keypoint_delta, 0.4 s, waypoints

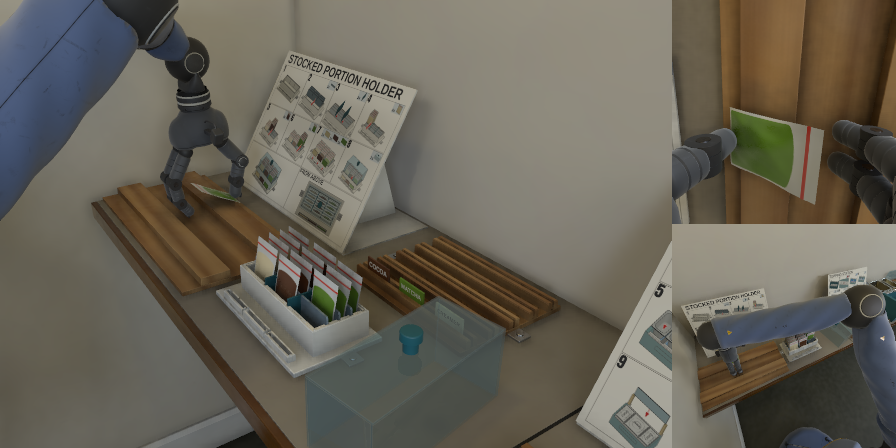R -248 488 1140, 5 100 4, -83 6 -55, 82, tips 0 -53 177, 15 51 178, -15 51 178. Base. Camera 518, 0 44 90, 100 1 0

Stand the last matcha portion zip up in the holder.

R505501503487502492510499507t500508500i500494500m500494500 B500500500
